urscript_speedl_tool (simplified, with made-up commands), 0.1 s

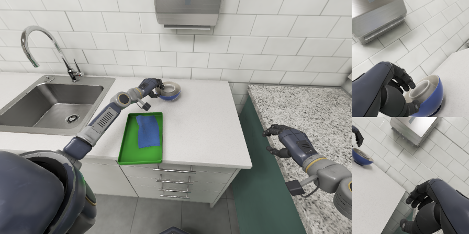R 318 435 291, -9 81 58, -13 -58 80, 31, tips 15 24 125, 21 70 125, 4 70 125, -12 71 122, -28 73 109. L -84 482 634, 39 75 53, -44 66 -61, 25, tips 15 -28 124, 21 -66 125, 4 -69 125, -12 -68 122, -28 -69 110. Camera 1496, 0 73 68, 100 0 0

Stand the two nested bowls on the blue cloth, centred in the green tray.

right: speedl(in_tool([0.000, 0.000, 0.000, 0.00, 0.00, 0.00]), a=5)
right: rq_move(173)
right: set_thumb([0.000, 0.000, 0.000])
right: set_index([0.000, 0.000, 0.000])
right: set_middle([0.000, 0.000, 0.000])
right: set_ring([0.000, 0.000, 0.000])
right: set_little([0.000, 0.000, 0.000])
left: speedl(in_tool([-0.001, 0.003, 0.018, 0.00, 0.00, 0.00]), a=5)
left: rq_move(191)
left: set_thumb([0.000, 0.047, 0.007])
left: set_index([0.000, -0.018, -0.003])
left: set_middle([0.000, 0.000, 0.000])
left: set_ring([0.000, 0.000, 0.000])
left: set_little([0.000, 0.000, 0.000])
